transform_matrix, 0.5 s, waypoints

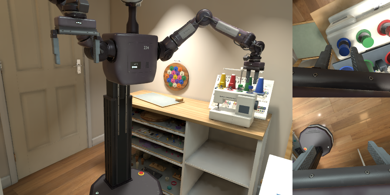R 399 -432 1201, 0 0 -100, 0 -100 0, 110. L 457 623 1051, 1 0 -100, -97 22 -1, 40. Base. Camera 1029 -652 1251, -76 60 -25, 61 79 3
right matrix: 1.000 0.000 -0.002 0.399 0.000 -1.000 0.000 -0.432 -0.002 0.000 -1.000 1.201; gripper: 0.110
left matrix: -0.224 -0.975 0.006 0.457 -0.975 0.224 0.000 0.623 -0.002 -0.006 -1.000 1.051; gripper: 0.040
base: 0.000 0.000 0.000

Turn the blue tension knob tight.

right matrix: 1.000 0.000 -0.001 0.399 0.000 -1.000 0.001 -0.434 -0.001 -0.001 -1.000 1.200
left matrix: -0.224 -0.975 0.003 0.467 -0.975 0.224 0.000 0.582 -0.001 -0.002 -1.000 1.090
